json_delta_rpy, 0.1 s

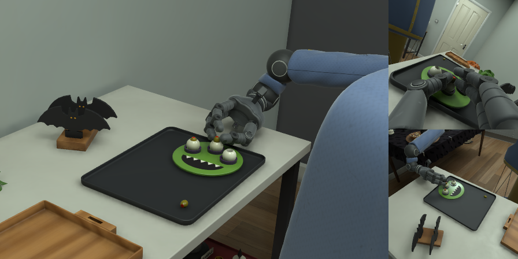R 728 -47 54, -60 80 -5, 70 56 45, 2, tips 0 -13 177, 15 9 177, -15 14 180. Camera -434 597 670, 82 -40 -42, -42 -91 6

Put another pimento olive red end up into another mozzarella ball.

{"arm": {"position": {"x": 0.1, "y": 0.1, "z": 0.4}, "grip": 0.03, "thumb": {"thumb_x": 0.0, "thumb_y": -2.0, "thumb_z": 0.0}, "index": {"index_x": 0.0, "index_y": 1.4, "index_z": 0.0}, "middle": {"middle_x": 0.0, "middle_y": 1.9, "middle_z": 0.2}}}
